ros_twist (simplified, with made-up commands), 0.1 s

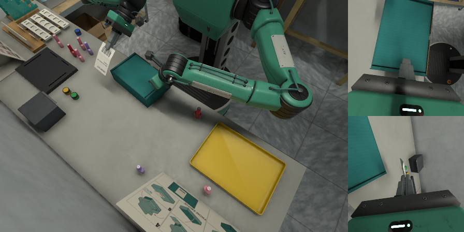R 564 -116 193, 82 1 -57, 57 0 82, 0. L 511 82 83, 0 -54 -84, -100 1 -1, 0. Base. Camera 832 481 752, -33 -31 -89, -67 74 -1

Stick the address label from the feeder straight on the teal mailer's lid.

right_twist: {linear: {x: -0.183, y: 0.141, z: -0.027}, angular: {x: 0.01, y: 0.07, z: -0.13}}
right_gripper: {position: 0.000}
left_twist: {linear: {x: 0.000, y: 0.000, z: 0.000}, angular: {x: 0.00, y: 0.00, z: 0.00}}
left_gripper: {position: 0.000}
cmd_vel: {linear: {x: 0.000, y: 0.000}, angular: {z: 0.00}}
